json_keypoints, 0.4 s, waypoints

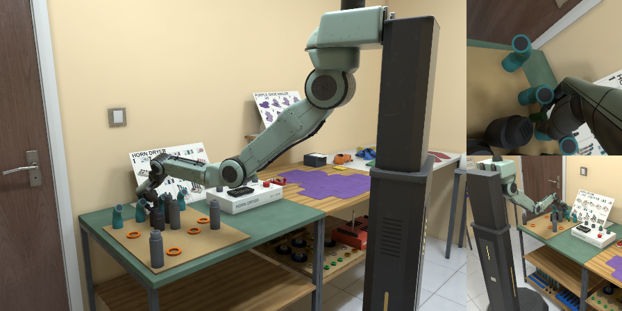R 851 -37 56, 2 -34 -94, 100 5 0, 5, tips 19 39 148, 21 74 150, 8 52 84, -13 48 74. Base. Camera -232 968 584, 54 -82 -21, -84 -55 -2
{"arm": {"points": [849.1, 4.5, 169.2, 838.4, -37.2, 56.5, 863.5, -36.0, 56.5], "thumb": [19.5, 38.9, 148.4], "index": [21.2, 73.8, 149.9], "middle": [8.2, 52.4, 84.1], "ring": [-13.4, 48.4, 74.3]}, "base": [0.0, 0.0, 0.000]}

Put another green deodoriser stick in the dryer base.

{"arm": {"points": [849.3, 4.5, 213.6, 841.0, -37.1, 100.8, 861.0, -36.1, 100.8], "thumb": [21.5, 56.9, 142.9], "index": [23.9, 56.4, 144.2], "middle": [8.3, 52.2, 77.8], "ring": [-13.4, 49.5, 69.6]}}
